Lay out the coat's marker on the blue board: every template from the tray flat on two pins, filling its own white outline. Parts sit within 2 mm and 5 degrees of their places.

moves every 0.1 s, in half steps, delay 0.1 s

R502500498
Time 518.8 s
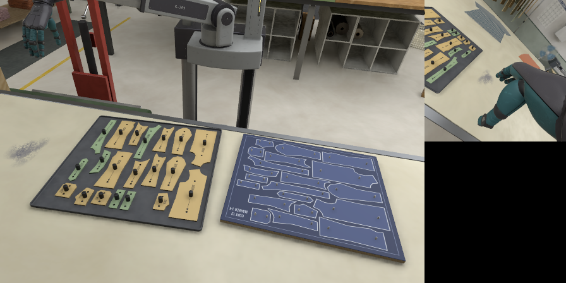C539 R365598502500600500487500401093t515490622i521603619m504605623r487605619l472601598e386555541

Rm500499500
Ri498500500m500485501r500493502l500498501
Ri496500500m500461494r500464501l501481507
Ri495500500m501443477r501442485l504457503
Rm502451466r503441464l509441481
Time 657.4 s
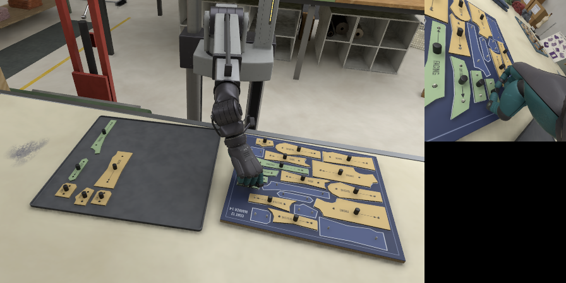C539 R535661408499600501558502418000t518534604i519561604m507532573r492529567l483530559e516608453

R484470501500498500500t500495500i499506501m500502507r500502505l500499505
R468476502500492500500t500498499m500501506r500502505l500501508
R448488504500488500500m500501503r499502505
R426498508500484500500m500501503r499501503l500501504
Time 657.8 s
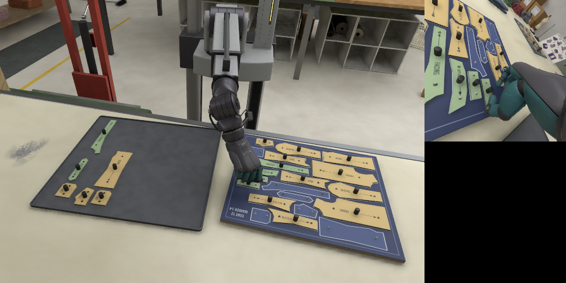C539 R532656409499600501560502420008t518528605i518567605m507534579r492530572l483530564e513604453

R409502511500480500500t499501500r500500503
R397502514502476498500m499501503r500500502l500501502
R389500515502476498500m499501503r500500502l500501502
R387500515500474500500m500501503l500501502
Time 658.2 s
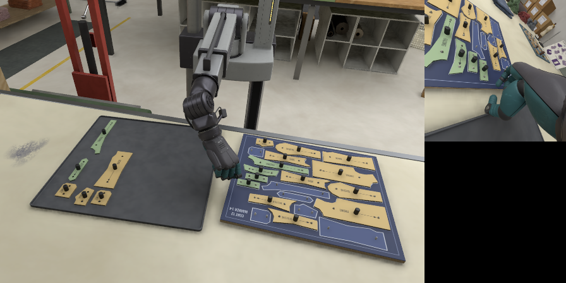C539 R515656411499600501570501429007t517529604i518567605m507535582r492531577l482531568e497604452

R387500515500474502500m500501503l500501502
R385500515500474500500m500501503
R387502515502474500500
R387502513502474500500
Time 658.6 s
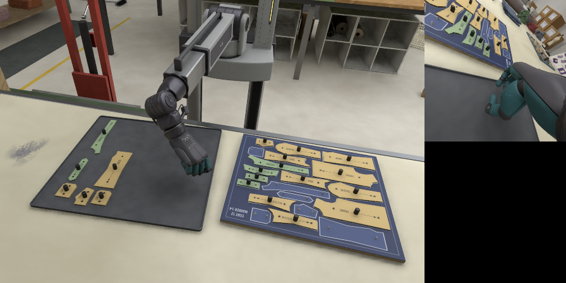C539 R492656414499600500582500443008t517529604i518567605m506536585r491531578l482532570e475604451

R387500513502474502500l500500501
R387500515500476502500
R385500515500474500500
R387500515502474500500
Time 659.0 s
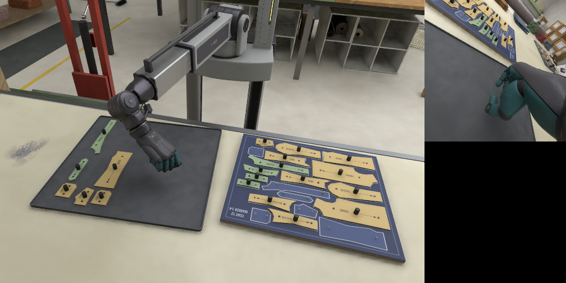C539 R468656418499600499591500459008t517529604i518567605m506536586r491531578l482532570e452605448

R389502513502474502500
R395502512502476502500
R403502512500478500500
R419504510500482500500
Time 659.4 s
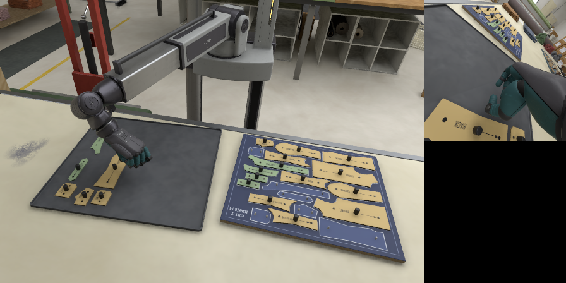C539 R445656421500600499597500476008t517529604i518567605m506536586r491531578l482532570e431605445

R438510507502486502500
R458514503502490502500
R474514502
R488510501500498500500
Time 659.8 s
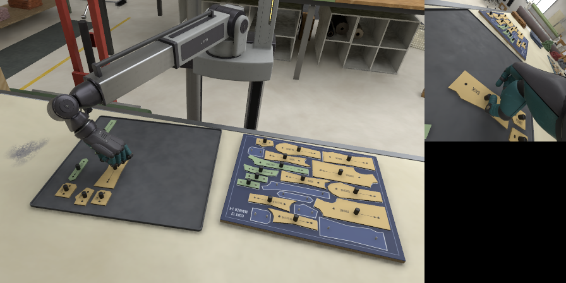C539 R432658423500600499599500487008t517529604i518567605m506536586r491531578l482532570e418607443

R496508500
hold
R500502500
hold
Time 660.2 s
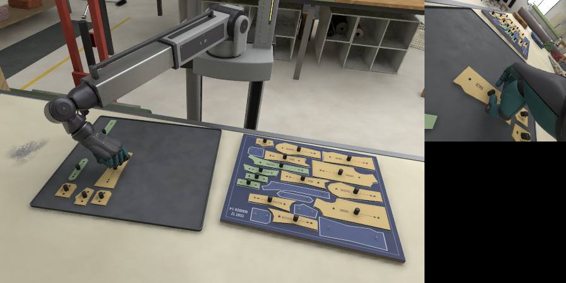C539 R430660423500600499599500488008t517529604i518567605m506536586r491531578l482532570e417608443

hold
R502508498t500503499i500496499
R502518498t500505500i501495499
R502520498i501495499
R500516498i501495499
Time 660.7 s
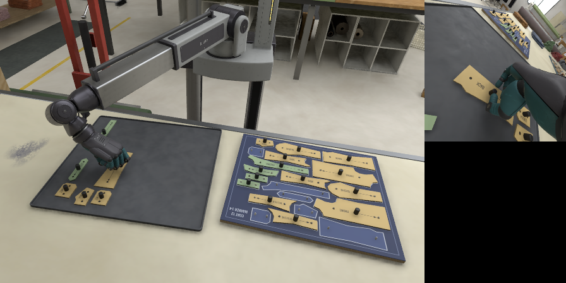C539 R430662423500600499599500488002t517532604i518563605m506536586r491531578l482532570e417610443

Ri500495499
R500504500t500501499i500495499
Rt500500499i500499500
Rt500501499i500498499m500500499r500500498l501500499
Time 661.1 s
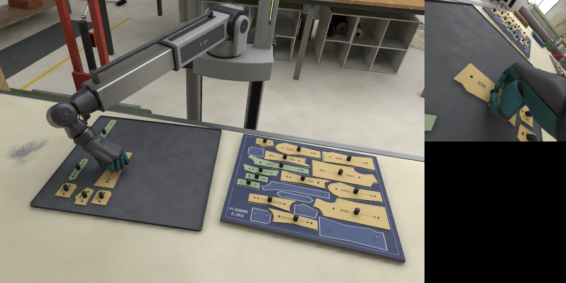C539 R430664423500600499599500488000t517534604i519559604m506536586r491531578l482532570e417612442

Rt501503498i501497498m500498496r500499496l502499496
hold
Rt501504499i501496498m500498496r500499496l502499496
R500498500t500503499m500498496r500499496l501499496
R500490500m500499496r500499496l501499496
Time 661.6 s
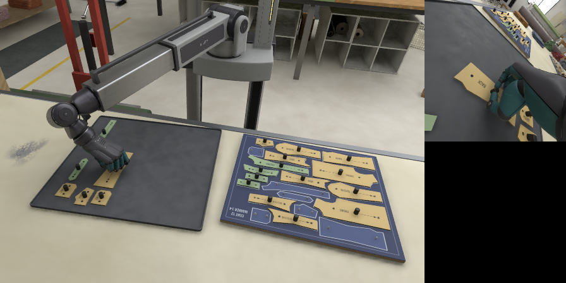C539 R430664423500600499599500488000t518535604i519559604m506534582r492530575l483531566e417612443

R502482498m500499496r500499496l501500497
R506468496i501495497m500499496r500499496l501500498
R514460495500504500500m500499496r500499496l500501498
R529460490500508500500
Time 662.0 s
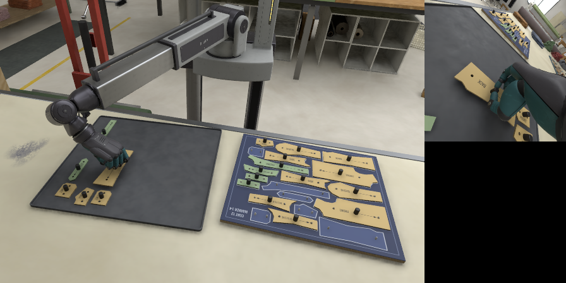C539 R431660423500600499599500488000t518536604i519559604m507533577r492529571l484530561e417609442

R549468484500514500500m500500497r500500496l500501499
R570476475500520500500
R586484471500524500500
R598492466500528500500
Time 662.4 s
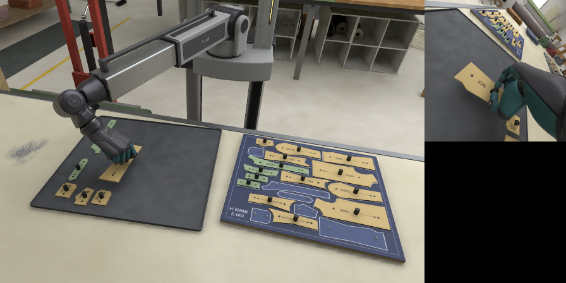C539 R440653419500600499598500479000t518536604i520559604m507532573r492529567l483531559e426602442

R606496466500530500500
R610500463500530500500r500500497
R610500463500530500500
R610500463500530500500
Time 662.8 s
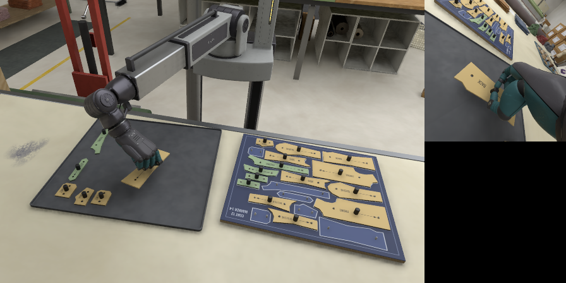C539 R461652413499600500591501459000t518536604i520559604m507532573r492529567l483531559e446601442

R610500463498532500500
R610500463498532498500
R610500463498530498500
R610500463498530500500
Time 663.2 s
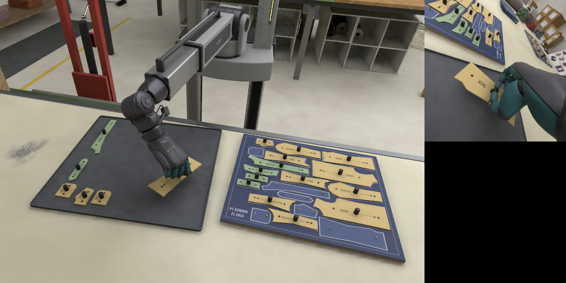C539 R484652405499600501580501440000t518536604i520559604m507532573r492529566l483531558e468601442

R610502463498532500500
R608500464500532500500
R610500463500530500500
R608500464498530500500
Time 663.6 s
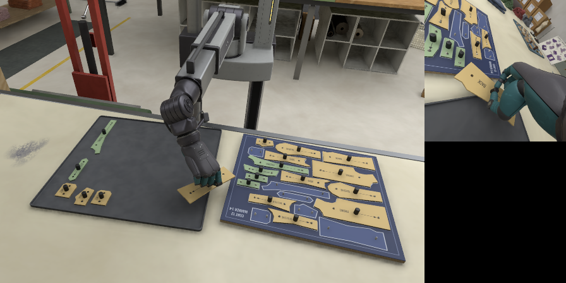C539 R506652398499600501565502424000t518536604i520559604m507532573r492529566l483531558e491601440

R608502464498530500500
R608502464498530500500
R608500464498532500500
R608500464498532500500
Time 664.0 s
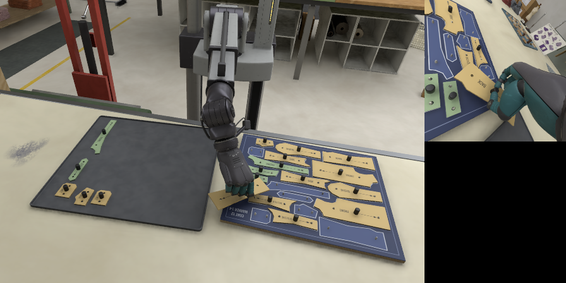C539 R529652390499600501547502412000t518536604i520559604m507532573r492529566l483531558e513601437

R610500463500530498500
R606500464500530500500
R608500464498530500500
R608498464498530500500
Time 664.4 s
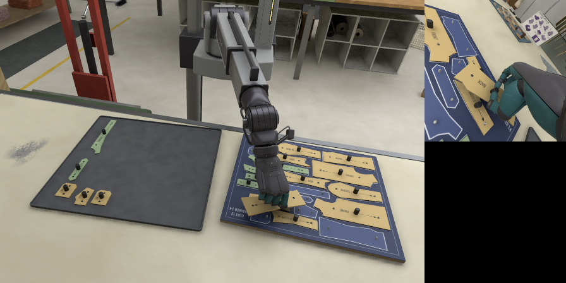C539 R551652383499600502526502403000t518536604i520559604m507532573r492529566l483531558e537601432

R606498466498530500500
R606498464500530500500
R606500466500530498500
R602500466500530498500
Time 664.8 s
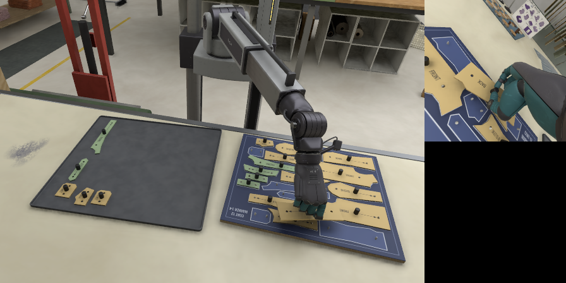C539 R574652375499600502504502400000t518536604i520559604m507532573r492529566l483531558e561601426

R592500469498528500500
R574504474498522500500
R559510479498516500500
R539518487500510500500
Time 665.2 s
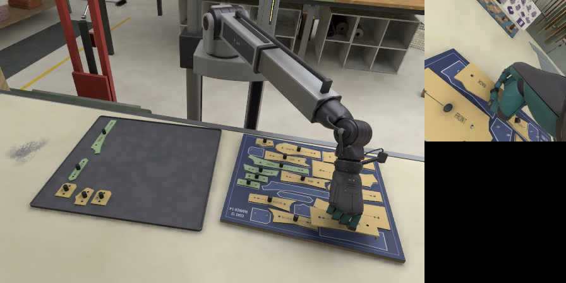C539 R593653369500600501485501401000t518536604i520559604m507532573r492529566l483531558e583602419

R523524492500506500500
R510522497
R504514498500502498500
hold
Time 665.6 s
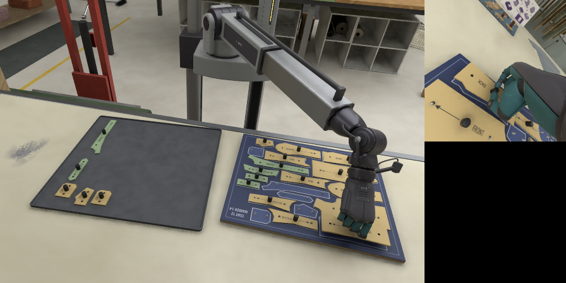C539 R599657367500600501479501402000t518536604i520559604m507532573r492529566l483531558e590605416

hold
R498500500
hold
hold
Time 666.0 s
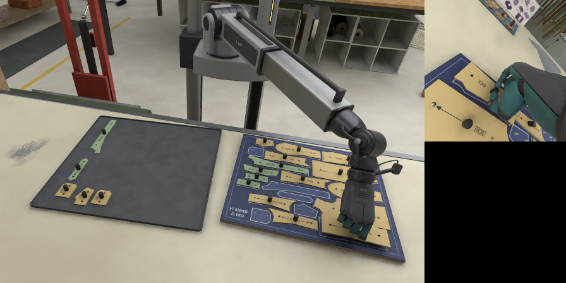C539 R600658367501600501479502402000t518536604i520559604m507532573r492529566l483531558e590606416

R496500500502496500500
R496504500506494500500
R496510500
R498516500
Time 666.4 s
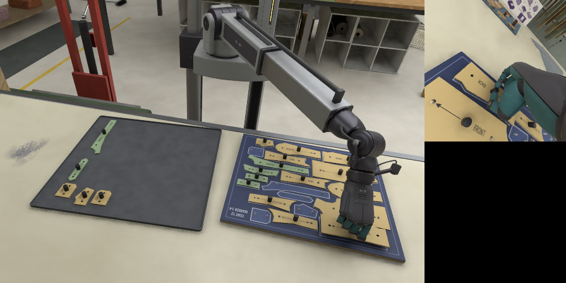C539 R599659367501600504481504402000t518536604i520559604m507532573r492529566l483531558e590606416

R498512500
R498508498
hold
hold
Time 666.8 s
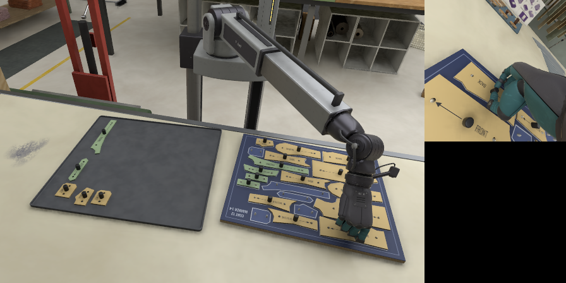C539 R599661367501600504481504402000t518536604i520559604m507532573r492529566l483531558e589608415

hold
R498500500t500501499i500498499r500500499
Rt499500500i500499500r500501500l501500500
R498502500t500499500i500501500r499500500l500500499
Rr500500499l499500500
R498498500t500498500i500501500r500500499l500500501
R498492500i500501500
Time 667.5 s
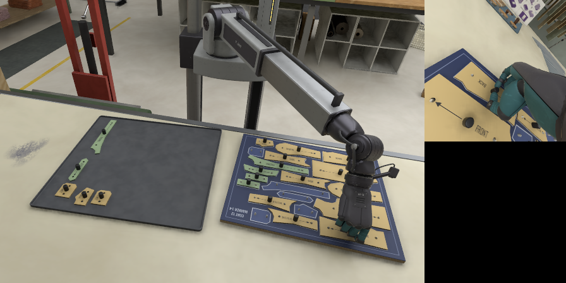C539 R599661367501600504481504402000t518535604i519560604m507532573r492529566l482531558e589609415

R496482500t500494500i500505501m500500501r500500501
R490472501t500494501i499506501m500501507r500500505l500500506
R474472502500496500500t500496500m500502509r500499506l500501505
R456482505500494500500i499502500m500503509r499500505l500501508
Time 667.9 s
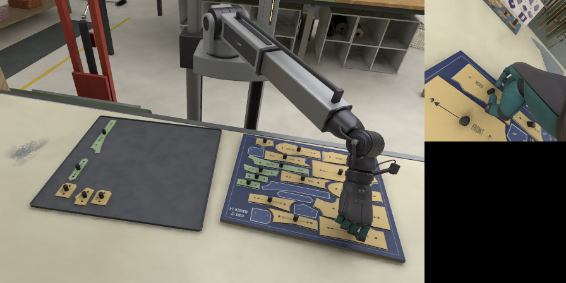C539 R598657367501600504481504402006t518528605i519566605m507533577r492529570l482531562e589606415

R435494509500490500500m500503507r499501503l500501504
R413500513500488500500r500501503
R395500514500486500500t500501500r500501503l500501502
R387500517500484500500m500501501l500501502
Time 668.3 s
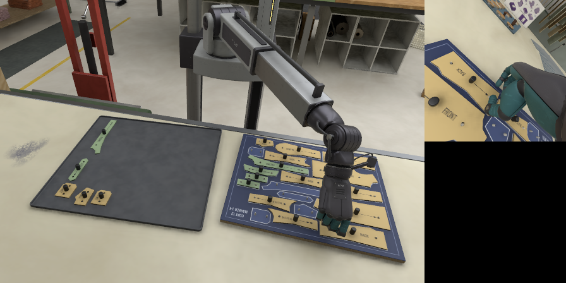C539 R583656369500600504489504401008t518528604i518567605m507536586r492530575l482532566e576604418

R381500517500484500500r499502502l500500504
R381500517498484500500
R381498517498484500500r500501501
R381498517500482500500m500500501
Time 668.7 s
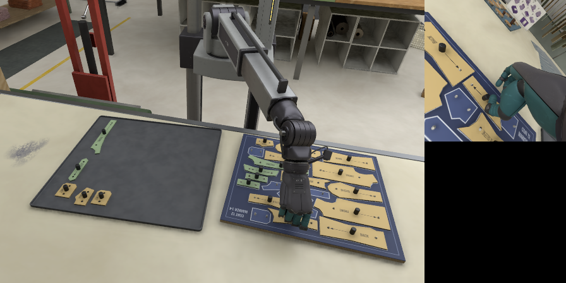C539 R559656373500600503501503400008t518529604i518567605m507537586r491532578l482532570e553604423

R381500517500482500500
R379500517500484500500
R379500517500484500500
R381500517500484500500
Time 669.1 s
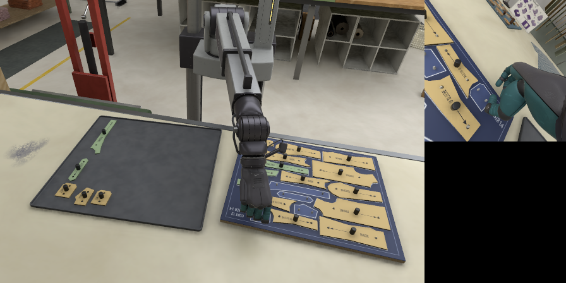C539 R535656377499600502513502401008t518529604i518567605m507537587r491532578l482532570e529604427

R383500517500484500500
R381500517500484500500
R379500517500484500500
R381500517500484500500
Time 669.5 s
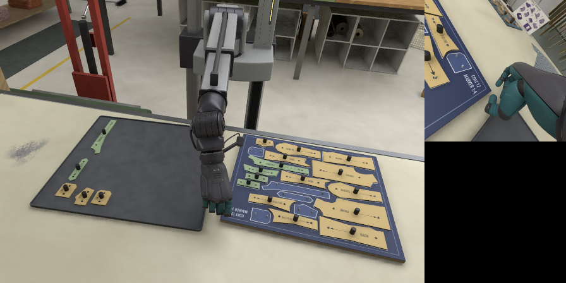C539 R510656380499600501525502403008t518529604i518567605m507537587r491532578l482532570e505604430

R379500517500482500500
R383500517500482500500
R381500517500484500500
R381500517500484500500
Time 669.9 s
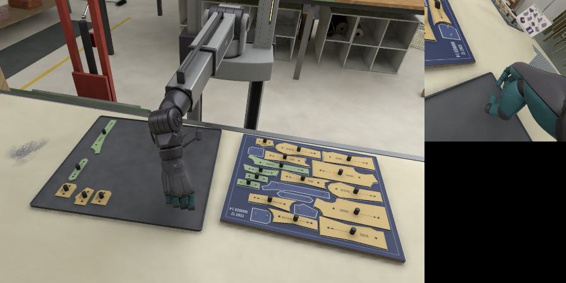C539 R486656384499600501537501407008t518529604i518567605m507537587r491532578l482532570e481605432

R379500517500484500500
R381500517500484500500
R383500517500484500500
R383500517500484500500
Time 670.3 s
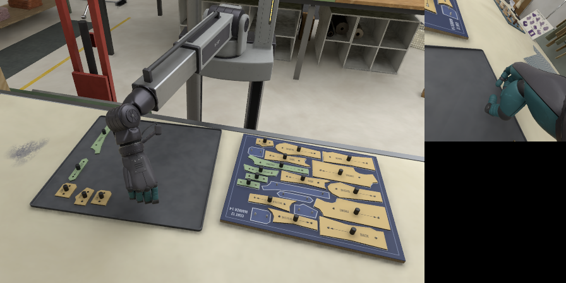C539 R461656388499600500548500412008t518529604i518567605m507537587r491532578l482532570e458605433

R385500517500484500500
R393500514500484500500
R407502513500486500500
R427508512500490500500
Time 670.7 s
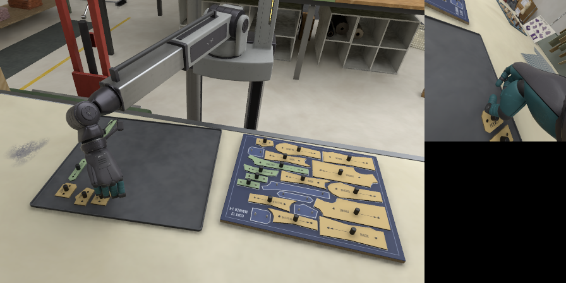C539 R438656391500600499558500418008t518529604i518567605m507537587r491532578l482532570e434605434

R446512508500492500500
R464512503
R480512502502498500500
R492510501
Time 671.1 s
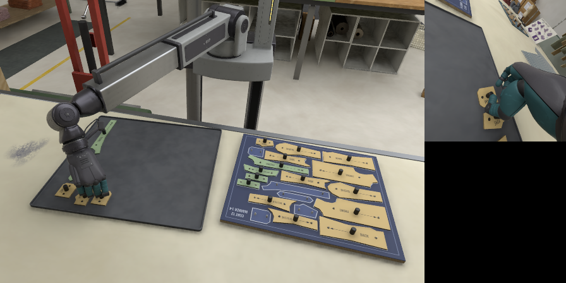C539 R428658393500600499562499421008t518529604i518567605m507537587r491532578l482532570e422607434

R498508500
hold
R500500500
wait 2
R502510500t500503500i500497500
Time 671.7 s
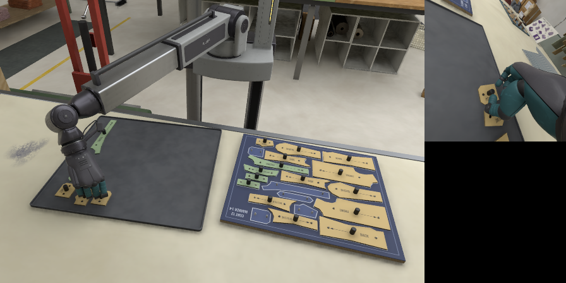C539 R427659393500600500562500421008t518529604i518567605m507537587r491532578l482532570e421608433

R504518500t499505500i500495500
R504520500i500495499
R502516500i501495499
Ri501495499
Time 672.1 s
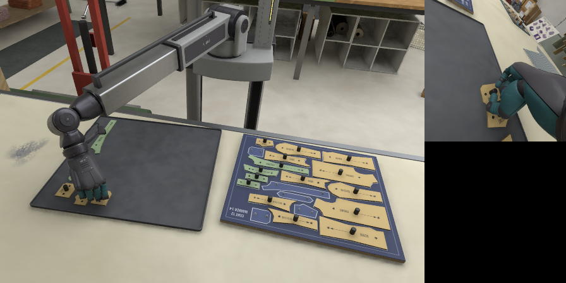C539 R428662393500600500562500421001t517533604i518562605m507537587r491532578l482532570e421611433

Rt501502500i501495499
Rt501499499i500499499
Rt501501498i500498499m500499497r500499497l501500499
Rt500503497i500497498m500498496r500499496l501499496
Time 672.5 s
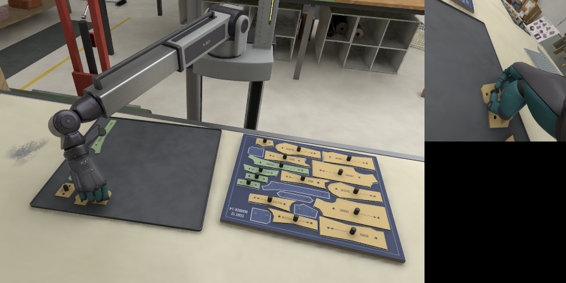C539 R428663393500600500562500421000t518533605i519559604m507537587r491532578l482532570e421612433

Rt500505498i501496498m500498496r500499496l502499496
Rm500498496r500499496l502499496
Ri501496498m500498496r500499496l501499496
R500492498m500498496r500499496l501499496
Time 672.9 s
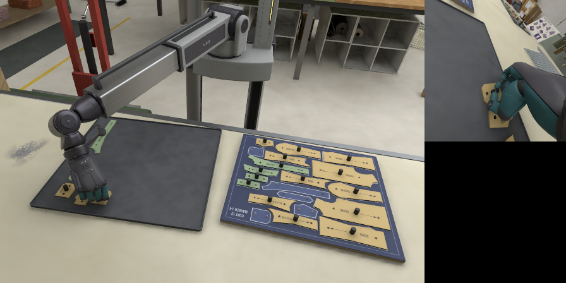C539 R428663393500600500562500421000t518535604i519558604m507534582r492530575l483531566e421612433

R500482498m500499496r500499496
R506468500500502500500m500499496r500499496l501500498
R514460499500506500500
R530462496500512500500m500500497r500499496l500501499
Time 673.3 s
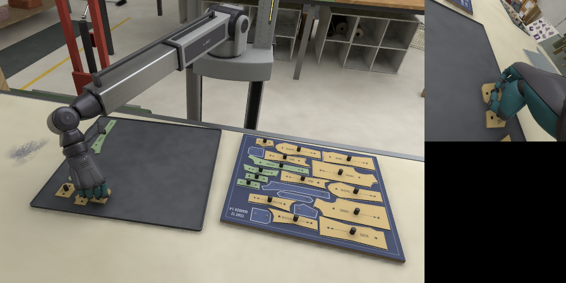C539 R428660393500600500561500421000t518536604i519559604m507533577r492529570l484530561e422608433

R548468494500520500500
R569476491500530500500
R587486489500536502500m500500498r500500497l501500500
R601494488500542502500
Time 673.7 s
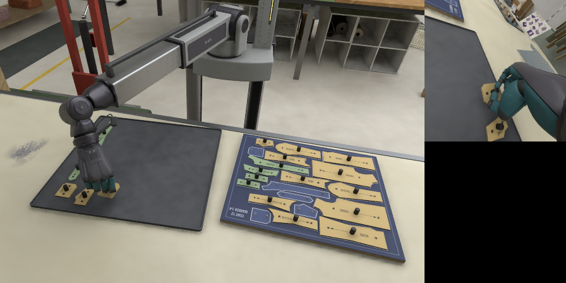C539 R437653392500600500550500413000t518536604i519559604m507533575r492528568l483531559e433602435

R605498488500544500500
R607500488500546500500
R607500488500546500500
R611500487500546500500
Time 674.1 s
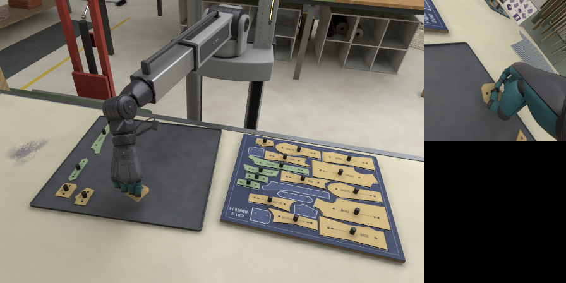C539 R459652389500600501521501402000t518536604i519559604m507533573r492528567l483530559e459601438

R609500486500546500500
R607500486500546500500
R607500488500546500500
R607500488500544500500
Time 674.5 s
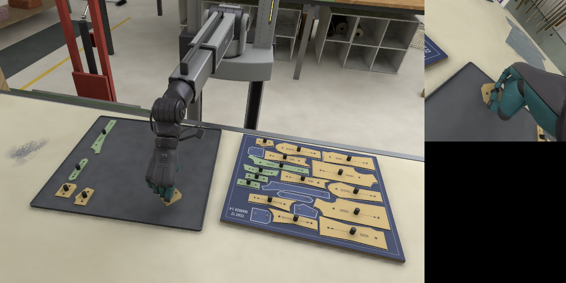C539 R482652387500600501487501401000t518536604i519559604m507533573r492528567l483530559e487601438

R609500486500546500500
R609500486500546500500
R607500488500546500500
R605500488500546500500
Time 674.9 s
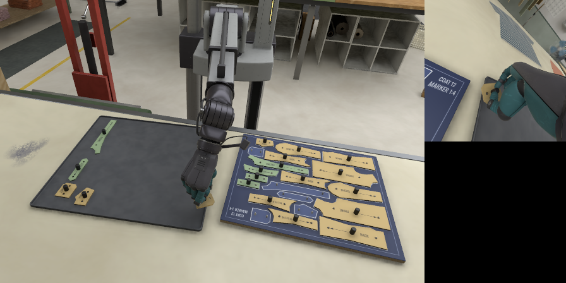C539 R504652384500600501456501410000t518536604i519559604m507533573r492528567l483530559e513601435

R607498486500546500500
R601500486500544498500
R591500489500540498500
R575506490502532498500
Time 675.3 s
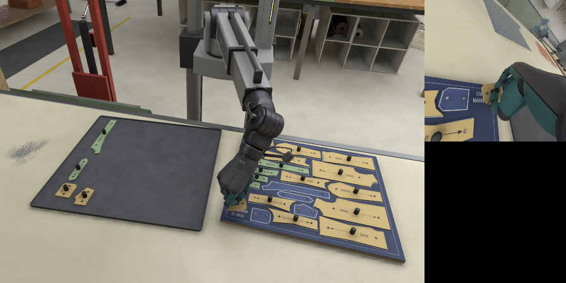C539 R526652382501600500430501429000t518536604i519559604m507533573r492528567l483530559e539601428

R558512492502524500500
R538520495502518500500
R524524496500510500500
R510520497500504498500
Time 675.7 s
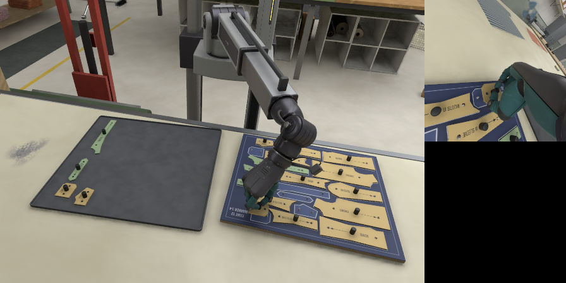C539 R540655380501600501417501444000t518536604i519559604m507533573r492528567l483530559e554603422

R504514500500502498500
hold
hold
hold
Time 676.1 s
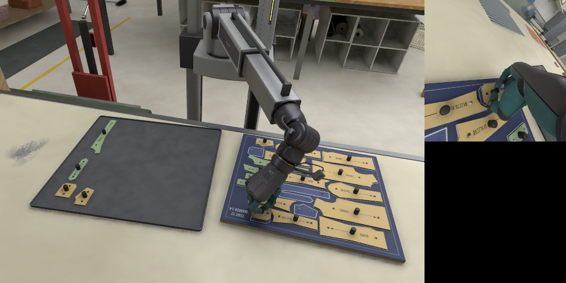C539 R541658380502600501416502446000t518536604i519559604m507533573r492528567l483530559e555606422

Rt499502499i501495497r499501498
hold
hold
hold
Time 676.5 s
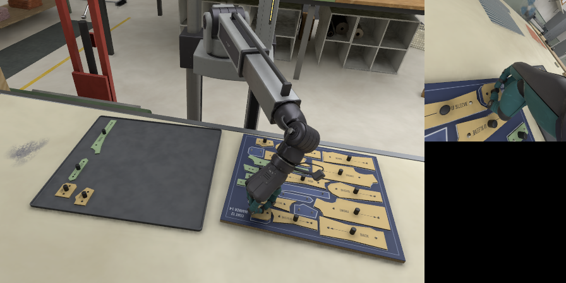C539 R541658380502600501416502446000t517536604i520559604m507533573r492529567l483531559e555606422

R498502500500496500500
R498506498500492500500
R498512498
R498516500
